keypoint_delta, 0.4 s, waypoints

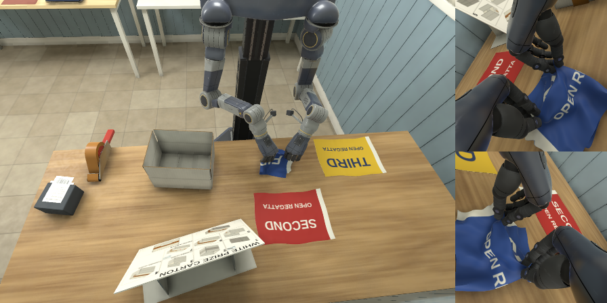R 215 878 539, 0 100 0, 65 0 -76, 0, tips 15 38 126, 22 53 126, 4 52 127, -13 47 122, -28 49 109. L 315 879 547, 0 100 1, 60 -1 80, 0, tips 16 -38 125, 21 -52 126, 4 -48 126, -12 -46 121, -28 -49 109. Base. Camera 1745, 3 84 54, 100 -3 0

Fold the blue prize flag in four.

R499494499498500504504500497t501520493i499490496m501494497r500500500l500501500 L500495500503499503498499496t501481493i499509497m500504497l500500500
